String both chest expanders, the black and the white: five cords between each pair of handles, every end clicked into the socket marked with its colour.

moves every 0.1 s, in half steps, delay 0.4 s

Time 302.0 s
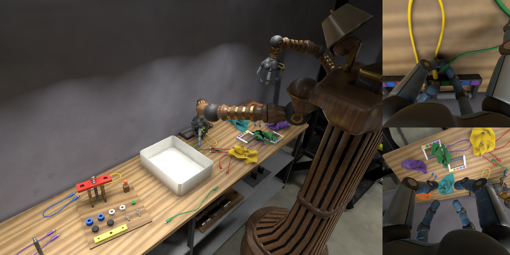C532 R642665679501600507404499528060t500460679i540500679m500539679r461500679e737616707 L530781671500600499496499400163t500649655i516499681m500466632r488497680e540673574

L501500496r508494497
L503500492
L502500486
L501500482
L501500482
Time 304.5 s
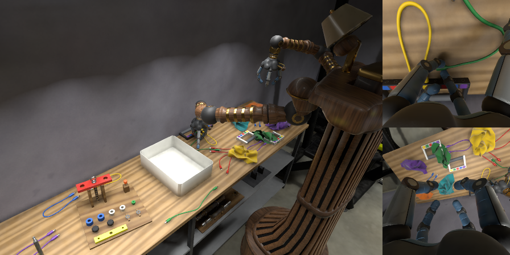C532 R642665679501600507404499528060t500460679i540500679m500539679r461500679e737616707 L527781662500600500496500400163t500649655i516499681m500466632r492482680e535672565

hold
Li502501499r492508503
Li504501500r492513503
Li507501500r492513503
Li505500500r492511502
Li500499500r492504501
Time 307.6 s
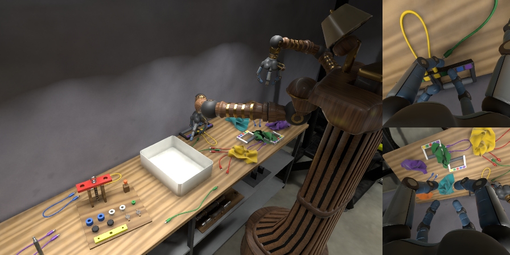C532 R642665679501600507404499528060t500460679i540500679m500539679r461500679e737616707 L526770669500600500464500407163t500649655i519500679m500466632r480500679e535665570

hold
L503508492
L504518483500498500500
L504530475
L504536473502498500500
L503536479
L502532490500498500500
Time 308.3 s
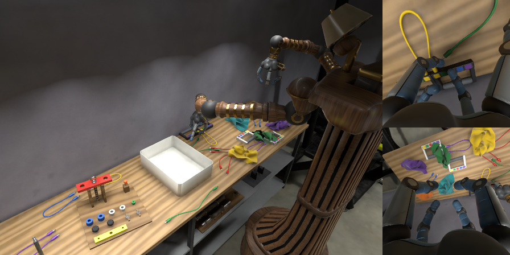C532 R642665679501600507404499528060t500460679i540500679m500539679r461500679e737616707 L526770668500600500464499407163t500649655i519500679m500466632r480500679e535666569

L501524496e508514515
L502518500500500500500e508508515
L502508500
L504504497i501500501
Li502500501r498500501
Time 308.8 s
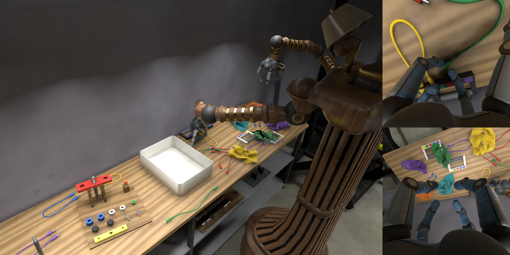C532 R642665679501600507404499528060t500460679i540500679m500539679r461500679e737616707 L527780663500600500466500406163t500649655i519500679m500466632r480500679e535672565

Li503500502
Li492500499r508500499
hold
Li493500499
Li499500501r501500501
Li500500501r500500501
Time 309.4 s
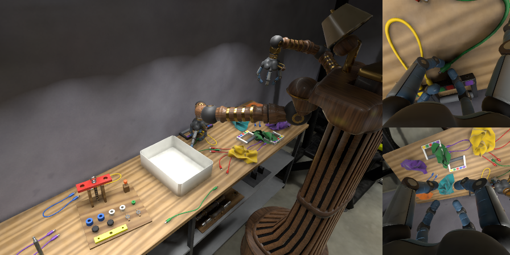C532 R642665679501600507404499528060t500460679i540500679m500539679r461500679e737616707 L527782663500600500466500406163t500649655i519500678m500466632r481500679e536672566

Li501500501r499500501
Li502500501r498500501
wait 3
L502502498
L502500498
Lr499500501
Lr502500500
Lr504500500
Li498500500r505500499
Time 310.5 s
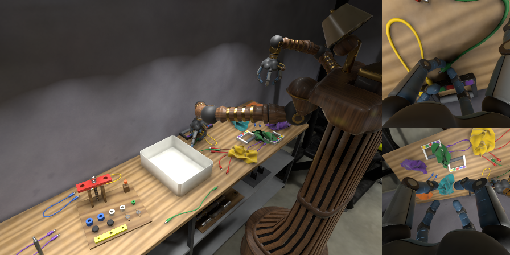C532 R642665679501600507404499528060t500460679i540500679m500539679r461500679e737616707 L527782663500600500466500406163t500649655i515500679m500466632r484500680e536672566

L504500497i487500494r512500494
Li486500493r516500490
hold
hold
Lr515500492
hold
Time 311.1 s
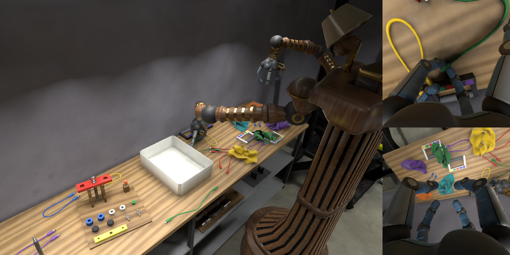C532 R642665679501600507404499528060t500460679i540500679m500539679r461500679e737616707 L527781663500600500466500406163t500649655i515500680m500466632r486500680e536672566

hold
hold
hold
hold
L502488500
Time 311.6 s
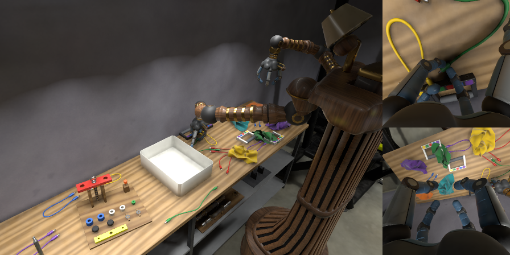C532 R642665679501600507404499528060t500460679i540500679m500539679r461500679e737616707 L527782663500600500466500406163t500649655i515500680m500466632r487500680e536672566

L504478499500498500500
L504472501502490498500
L504474501501478494500
L505484503501470492500
L507496503502468490500
L507498503502466490500e504512501
L507498503503466492500
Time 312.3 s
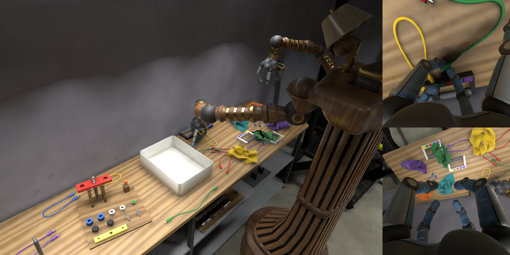C532 R642665679501600507404499528060t500460679i540500679m500539679r461500679e737616707 L527777663501600501472501404163t500649655i515500680m500466632r487500680e535670565

L507498505503466492500
L507498503502466490500
L507498503502466490500e504512499
L507498503503466492500
L507498503503466492500
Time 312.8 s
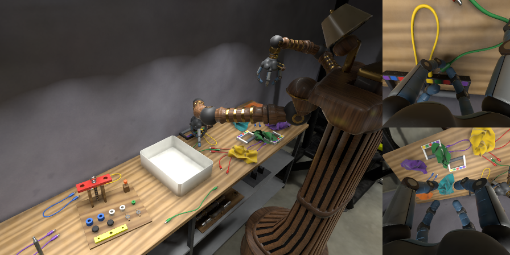C532 R642665679501600507404499528060t500460679i540500679m500539679r461500679e737616707 L529776665509599504504504400163t500649655i515500680m500466632r487500680e535672563

L507498503502468490500
L508498503502468490500
L507498503503466492500e501510494
L507498503503466492500
L507498503503466492500
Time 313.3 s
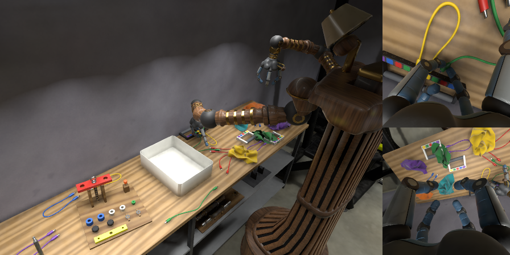C532 R642665679501600507404499528060t500460679i540500679m500539679r461500679e737616707 L531776666516598511537504407163t500649655i515500680m500466632r487500680e535675560

L508498503503472492500
L506498501503480493500
L504498499502488498500
hold
L502498500
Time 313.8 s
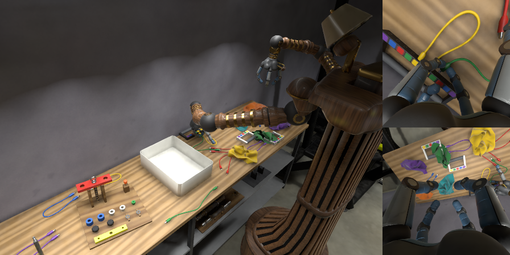C532 R642665679501600507404499528060t500460679i540500679m500539679r461500679e737616707 L532776668520596518565501424163t500649655i515500680m500466632r487500680e535679556

hold
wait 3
L498504502
L495512507
L494516511
L494516511
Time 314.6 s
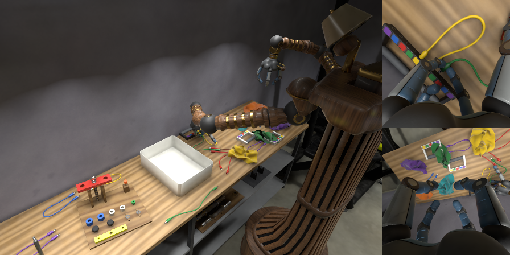C532 R642665679501600507404499528060t500460679i540500679m500539679r461500679e737616707 L533776669521596521571500429163t500649655i515500680m500466632r487500680e535680554

L492510511e509500531
L491502509500500500500
L493496507
L497498505
hold
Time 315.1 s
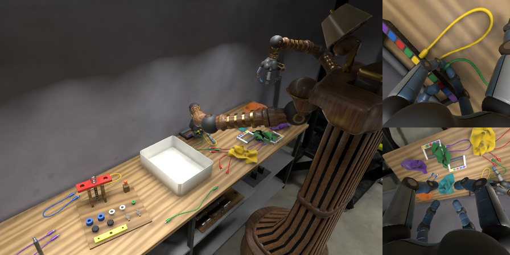C532 R642665679501600507404499528060t500460679i540500679m500539679r461500679e737616707 L531780671521596521570500429163t500649655i515500680m500466632r487500680e537682558

hold
hold
L500498500
hold
L500500502
L498500502
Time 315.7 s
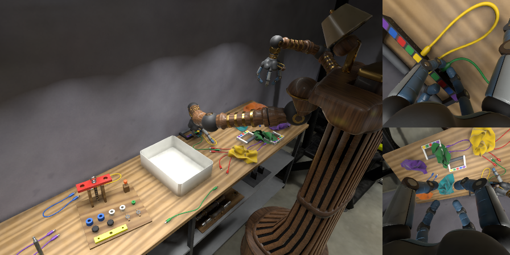C532 R642665679501600507404499528060t500460679i540500679m500539679r461500679e737616707 L529780673521596520570500429163t500649655i515501680m500466632r487501680e537681561

hold
L500498502
L500498502
hold
hold
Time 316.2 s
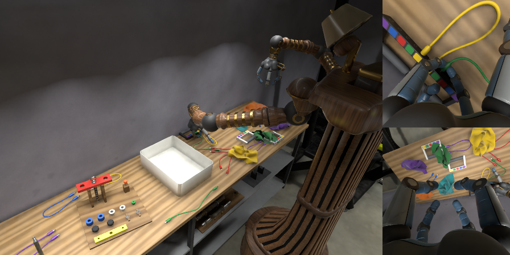C532 R642665679501600507404499528060t500460679i540500679m500539679r461500679e737616707 L528781673521596520570500429163t500649655i515502680m500466632r487502680e537681562

L500500502
L498500502
hold
L499498504
hold
L499498504
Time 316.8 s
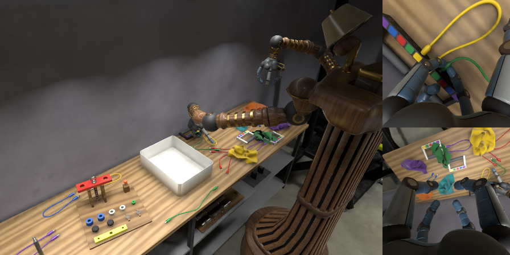C532 R642665679501600507404499528060t500460679i540500679m500539679r461500679e737616707 L528781673521596520570500429163t500649655i515503680m500466632r487503680e538682562

hold
hold
hold
L499498504
L499496504
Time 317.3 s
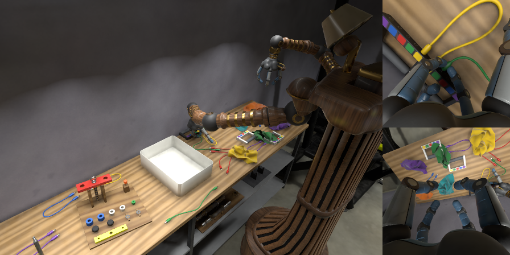C532 R642665679501600507404499528060t500460679i540500679m500539679r461500679e737616707 L528781674521596520570499429163t500649655i515504680m500466632r487504679e538682563

L499496504500500502500
hold
L501496504
L501496504
L499496504
hold
L501496504
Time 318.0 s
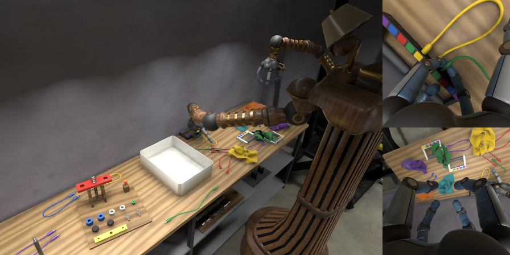C532 R642665679501600507404499528060t500460679i540500679m500539679r461500679e737616707 L527781674521596520570499429163t500649655i515505680m500466632r488504679e538681563

hold
hold
L504498497
L507498495
L505498495
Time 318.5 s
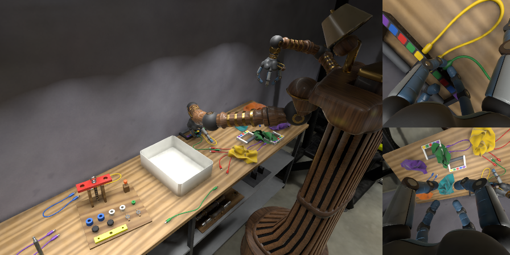C532 R642665679501600507404499528060t500460679i540500679m500539679r461500679e737616707 L527781674521596520570499429163t500649655i515505680m500466632r488504679e538681564

hold
hold
Li504500500r492500501
Li506500500
Li508500501r492500501
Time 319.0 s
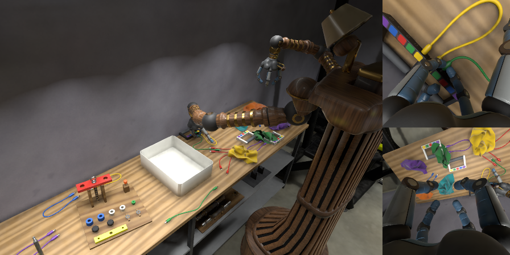C532 R642665679501600507404499528060t500460679i540500679m500539679r461500679e737616707 L528780674521596520570500429163t500649655i515501680m500466632r488501679e538681562

Li507500501r492500500
Li506500503r498500500
Li503500503
Li495500500r502500500
Li492499499
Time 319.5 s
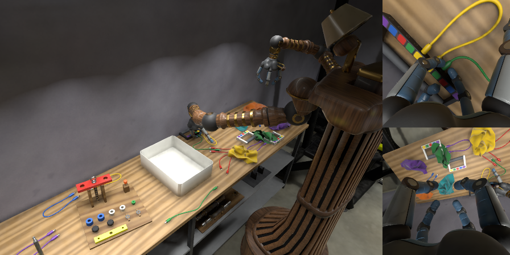C532 R642665679501600507404499528060t500460679i540500679m500539679r461500679e737616707 L528780674521596520570500429163t500649655i519501679m500466632r481501680e538681562

Li492499499
Li491499498
hold
Li497500497
Li508500501
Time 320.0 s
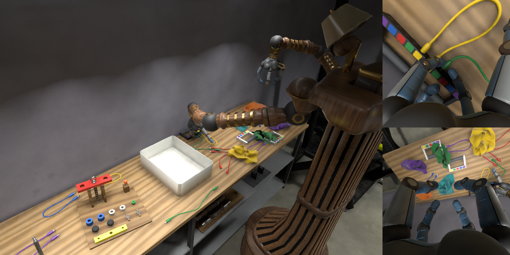C532 R642665679501600507404499528060t500460679i540500679m500539679r461500679e737616707 L528780674521596520570500429163t500649655i517501681m500466632r480501679e538681562

Li508500501
Li508501501
Li509501501
L506498497i507501501
L511498492i504501502
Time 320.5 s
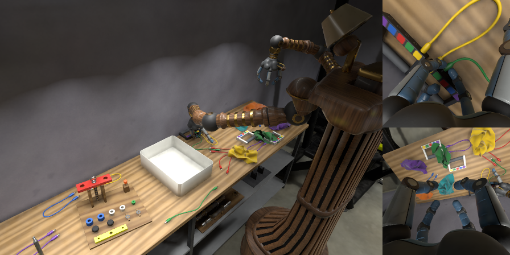C532 R642665679501600507404499528060t500460679i540500679m500539679r461500679e737616707 L528780674520596520570500429163t500649655i514501679m500466632r480501679e538681562

L516498485i497500501
L519498481498500500500i492500499
L518500485493500505500i491499499
L513502494486500514500i497499499
L510504501481502521500i501498499e508470557
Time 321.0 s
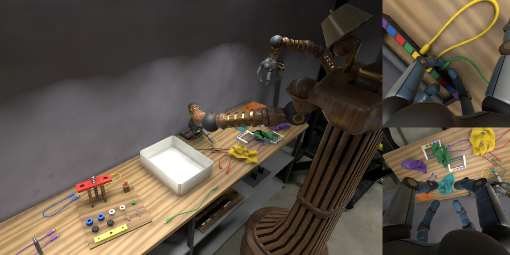C532 R642665679501600507404499528060t500460679i540500679m500539679r461500679e737616707 L529780673520596520570500429163t500649655i522502680m500466632r480501679e537681561

L509504505477502524500i508498500r499499500e514466571
L507504505479500519500r497500501e520476570
L501502506486498512500r496499501
L499502504493500507500i501500501r495500502
L498500500i499500501r494499503
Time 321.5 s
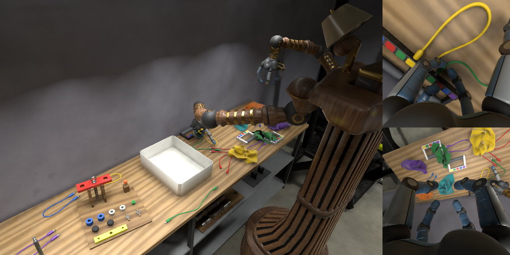C532 R642665679502600507404499528060t500460679i540500679m500539679r461500679e737616707 L532781670509599509570500428163t500649655i516501679m500466632r482501679e537678564

L498500500500500502500
Li499499501
L500502498r498499502
Li487497494r498499500
Li483495491r512499496
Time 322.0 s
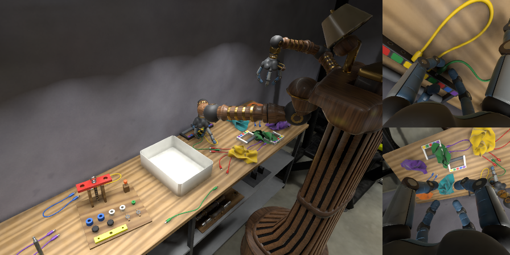C532 R642665679501600507404499528060t500460679i540500679m500539679r461500679e737616707 L532782671501600500570500428163t500649655i519502679m500466632r479500679e540673574

Li483494490r515499493
Li484495489
Lr512499494
hold
hold
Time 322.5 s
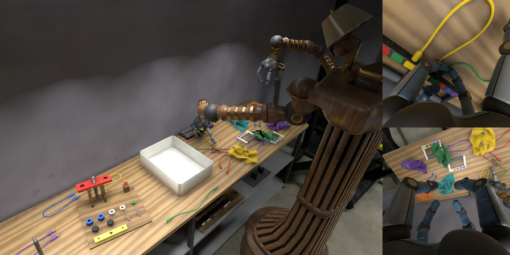C532 R642665679501600507404499528060t500460679i540500679m500539679r461500679e737616707 L532782671500600500570500428163t500649655i508500675m500466632r482501679e540673574

hold
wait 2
L500500502
L503498504
L503496504
L503494504502500498500
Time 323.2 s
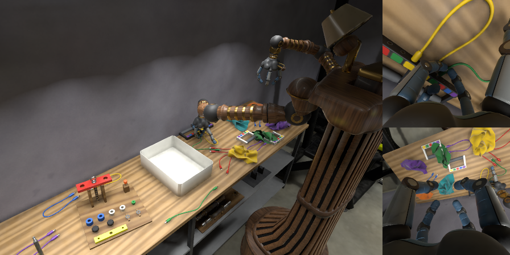C532 R642665679501600507404499528060t500460679i540500679m500539679r461500679e737616707 L532782671500600500570500428163t500649655i507499674m500466632r482500679e540673574

L499494504507500493500
L494494503511500490500
L490496501509498493500
L488496504507498493500
L489498506507500495500
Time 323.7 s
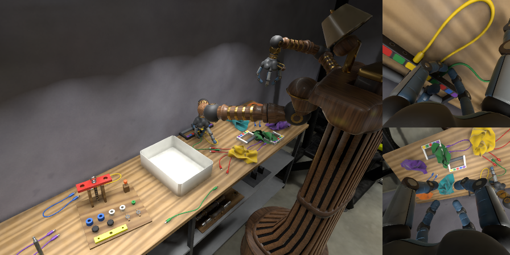C532 R642665679501600507404499528060t500460679i540500679m500539679r461500679e737616707 L533781672501600500570499428163t500649655i506498674m500466632r482501679e540673575

L489500506506500497500
L491498505504500497500
L491498505504500497500
hold
hold
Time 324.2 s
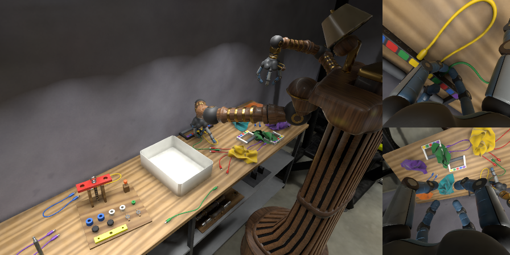C532 R642665679501600507404499528060t500460679i540500679m500539679r461500679e737616707 L531781673508599507570499429163t500649655i505500673m500466632r482503679e539676571

L498500498
L503500493
L503500493
L500500498502500500500
hold
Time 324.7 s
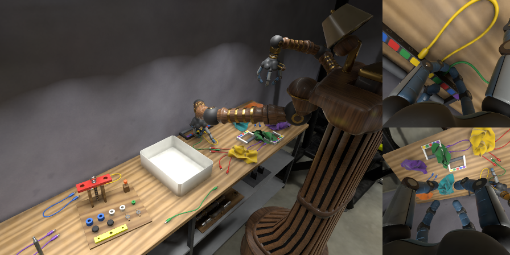C532 R642665679501600507404499528060t500460679i540500679m500539679r461500679e737616707 L531781674510599508570499428163t500649655i505502673m500466632r482505679e539677571

hold
Li510500503r506497499
Li508500502r508495499
Li508500501r508493499
Li510499502r509492498
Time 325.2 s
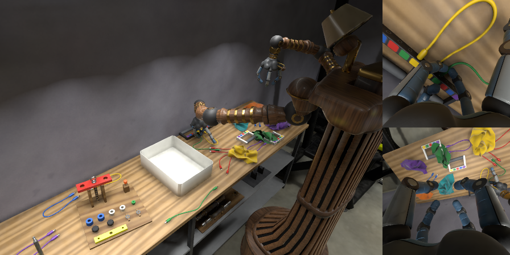C532 R642665679501600507404499528060t500460679i540500679m500539679r461500679e737616707 L532781673509599509570500429163t500649655i505499673m500466632r482502679e539677569

Li511499503r507491497
Li509498505r505493496
L502498500i502498503r496496499
Li493497500r492504501
Li492496499r492511501
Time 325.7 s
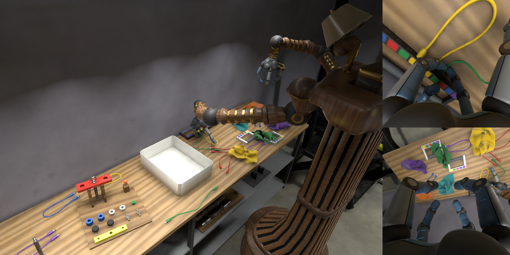C532 R642665679501600507404499528060t500460679i540500679m500539679r461500679e737616707 L531781673509599509570500429163t500649655i517499675m500466632r488499680e539677569

Li492496499r496508501
Li491497497r501502500
hold
Li495499496r503498500
Li501500498r504498499
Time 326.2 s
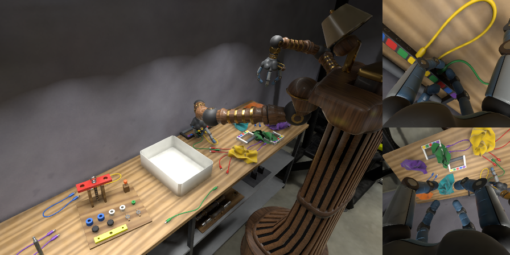C532 R642665679501600507404499528060t500460679i540500679m500539679r461500679e737616707 L532781673510599509570500428163t500649655i516498677m500466632r484498679e538677569

Li506500500r506497499
L503498495i508501500r507496498
L507498493i507502501r507495498
L509500493i503502501r505496498
L511500492i498500500r501498499
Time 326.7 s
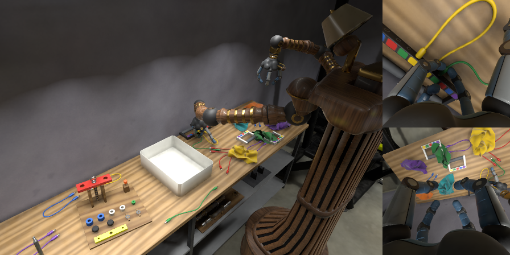C532 R642665679501600507404499528060t500460679i540500679m500539679r461500679e737616707 L531781673510599509570500429163t500649655i512498676m500466632r484501679e538677569

L509498495i495499500r496502500
Lr492506501
Li497500500r494505501
Li499500501r498502501
Li498501501r501499501
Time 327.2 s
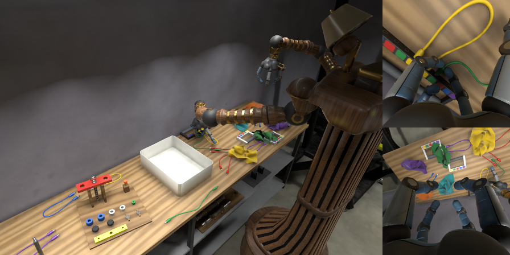C532 R642665679501600507404499528060t500460679i540500679m500539679r461500679e737616707 L533782672509599509570500429163t500649655i519500676m500466632r490496678e538677567

Li492502499r504499500
Li492503499r508498499
Li492502499r508498499
Li492501498r511499496
Li492500498r514499492
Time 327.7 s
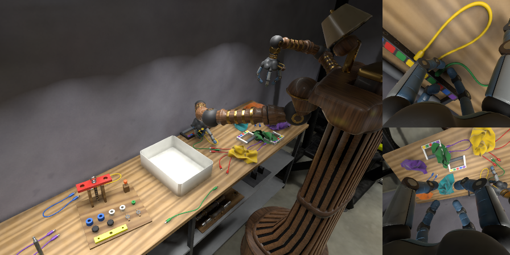C532 R642665679501600507404499528060t500460679i540500679m500539679r461500679e737616707 L533781672510599509570500429163t500649655i515499677m500466632r485501679e538677567

Li489500496r517498490
Li486499493
Li484498490
Li486498491
Lr517498490
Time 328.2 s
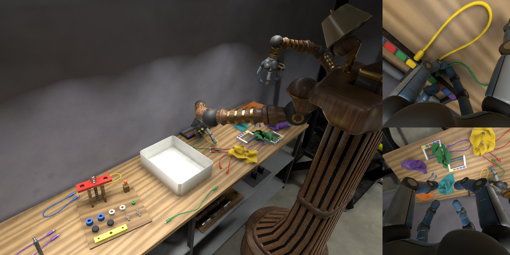C532 R642665679501600507404499528060t500460679i540500679m500539679r461500679e737616707 L533781672509599509570500429163t500649655i510501679m500466632r488500680e538677567

hold
Lr517500490
Li486500491
hold
L498498502
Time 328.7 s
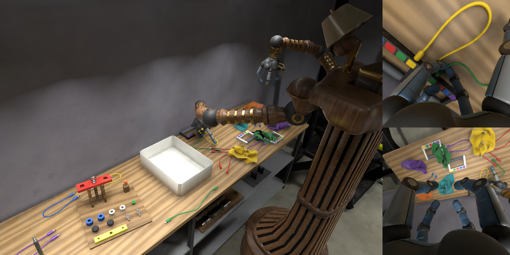C532 R642665679501600507404499528060t500460679i540500679m500539679r461500679e737616707 L533781672510599509570500429163t500649655i510500679m500466632r489499680e538677567

L495498507
L491498509
L491496509e508496525
L493496507
Li493492495r507493495
L495498505i491488494r509488494
Li489488493r511488493
Li485488490r515488491
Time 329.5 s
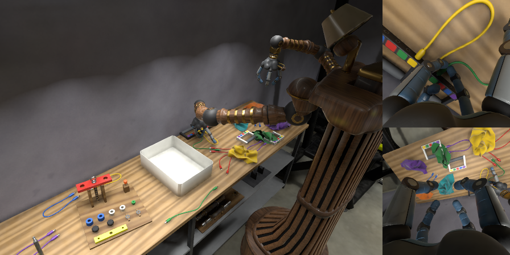C532 R642665679501600507404499528060t500460679i540500679m500539679r461500679e737616707 L532781673510599508570499428163t500649655i510505679m500466632r489504680e539677569

Li484490490r515491490
Li484495490r517495490
hold
hold
Li484494490
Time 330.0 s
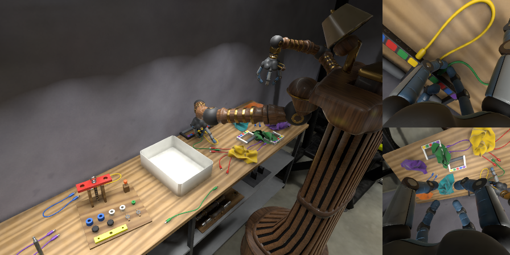C532 R642665679501600507404499528060t500460679i540500679m500539679r461500679e737616707 L532781673510599508570499429163t500649655i510502678m500466632r488502679e539676569

Li484493490r516493490
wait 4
L493498507
L491498509
L488498512
L484498515
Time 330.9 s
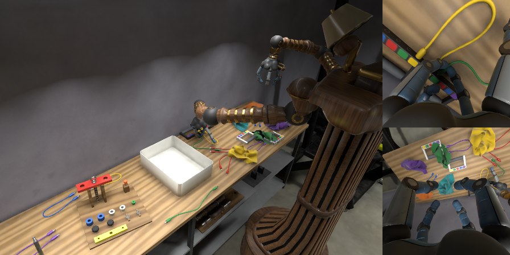C532 R642665679501600507404499528060t500460679i540500679m500539679r461500679e737616707 L532781673510599508570499429163t500649655i510503678m500466632r488503679e539676570

L482498517502500502500
L482498517
hold
L487496510
L492496503
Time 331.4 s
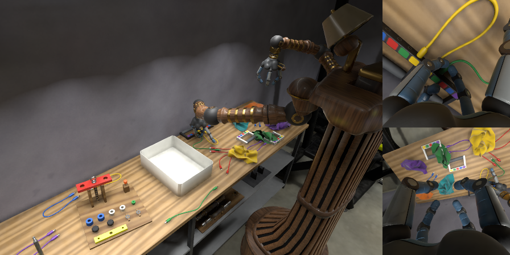C532 R642665679501600507404499528060t500460679i540500679m500539679r461500679e737616707 L531781675511599508570498428163t500649655i510508678m500466632r488508679e540677571

L500498498
L505498493
L507498491i484490490r517489490
L505498495i483493490r517493489
hold
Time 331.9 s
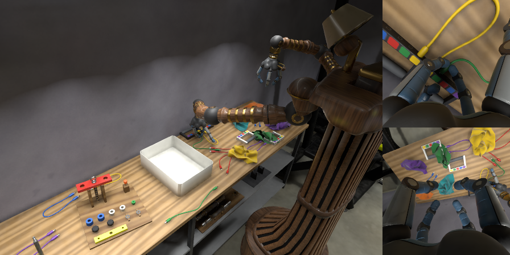C532 R642665679501600507404499528060t500460679i540500679m500539679r461500679e737616707 L531781675511599508570498428163t500649655i510508678m500466632r488509679e540677572

hold
L495498505
L491498507
L486498512
L482498517
L482498517
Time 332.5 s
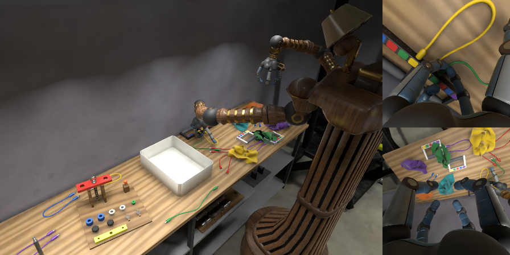C532 R642665679501600507404499528060t500460679i540500679m500539679r461500679e737616707 L532781673510599509570499428163t500649655i510501678m500466632r487502679e539677569

L482498515
L484496515
L484496513
L485496510
hold
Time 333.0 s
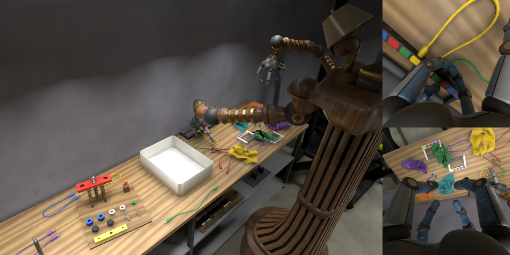C532 R642665679501600507404499528060t500460679i540500679m500539679r461500679e737616707 L530781675511599508570498428163t500649655i510509678m500466632r487510679e540678572

L487498508
L487502508e504496514
L489502510
L490502512
hold
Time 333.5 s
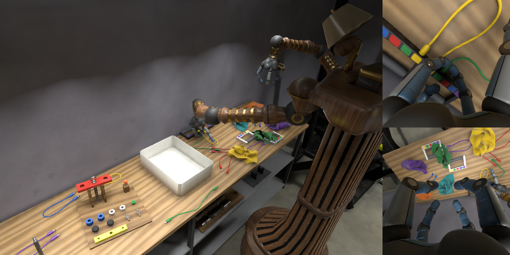C532 R642665679501600507404499528060t500460679i540500679m500539679r461500679e737616707 L530781676511599508570498428163t500649655i511512678m500466632r487511678e541678573

L491500509
L498500502
L505500493
L510500488
L512500486
